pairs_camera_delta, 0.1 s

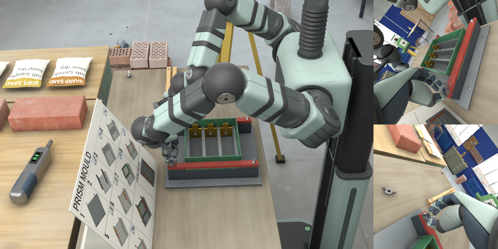R -48 -32 1587, 5 78 63, -34 -58 74, 13, tips 10 26 104, 20 50 104, 6 53 105, -8 34 49. L -49 96 1426, 4 77 63, -43 58 -69, 13, tips 15 -28 104, 20 -54 105, 5 -52 105, -8 -34 48. Base. Camera 1065, -5 -78 -63

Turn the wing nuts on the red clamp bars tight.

R: position x=+0 y=-6 z=-4 rotation rx=-1.1 ry=-15.2 rz=-12.9 grip=+8 thumb thumb_x=+1 thumb_y=-4 thumb_z=+0 index index_x=+0 index_y=+5 index_z=+0 middle middle_x=+0 middle_y=+4 middle_z=+0 ring ring_x=+0 ring_y=+0 ring_z=+3 | L: position x=-1 y=-5 z=-5 rotation rx=-1.1 ry=-15.2 rz=-12.9 grip=+7 thumb thumb_x=-1 thumb_y=+4 thumb_z=+0 index index_x=+0 index_y=-4 index_z=+1 middle middle_x=+0 middle_y=-3 middle_z=+0 ring ring_x=+0 ring_y=+0 ring_z=+3 | base forward=+0 left=+0 turn_left=+0.0
